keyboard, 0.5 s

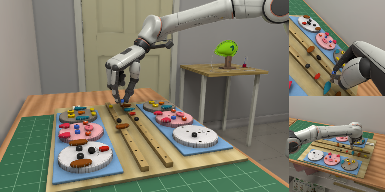R -79 240 854, -8 100 -4, -83 -9 -55, 2, tips 22 49 177, 23 82 179, 9 63 92, -14 58 82, -31 58 74. Base. Camera 321, 0 26 96, 100 -1 0

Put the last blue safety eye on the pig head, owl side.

> d56 s14 q20 x2
